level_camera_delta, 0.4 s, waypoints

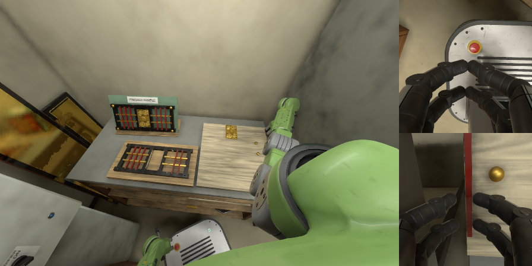R 474 685 534, 8 100 -1, -99 8 11, 18, tips 19 -18 147, 18 17 147, -18 16 147, -18 -17 146. L -195 1006 -20, 0 100 0, 92 0 38, 0, tips 18 9 146, 18 -4 146, -18 -6 146, -18 7 146. Base. Head -22 50. Camera 1498, 0 77 64, 100 0 0

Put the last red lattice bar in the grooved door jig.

R499517500500500501491t500505500i500495500m500495500r500505500 L500500500t500497499i500504498m500504499r500497498 B500500500
